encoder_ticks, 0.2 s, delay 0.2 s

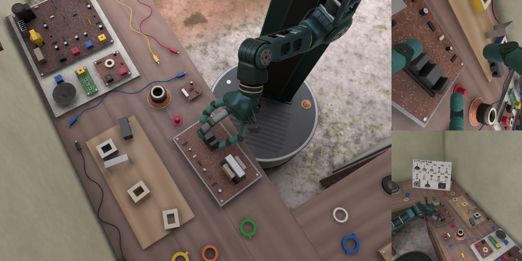R joints 40 -19 130 35 -82 44, 386 -171 99, 65 -50 -58, -30 -86 41, 80, tips 0 -52 153, 36 21 151, -45 26 153. Torso joints 639. Base. Camera 652 -122 933, -30 -10 -95, -31 95 0
2509,1831,3528,2451,1110,2553,80,0,-52,153,36,21,151,-45,26,153,639,0,0,2048

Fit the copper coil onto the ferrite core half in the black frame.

2299,1999,3509,2277,1071,2881,81,0,-49,153,42,24,152,-43,24,153,639,0,0,2048
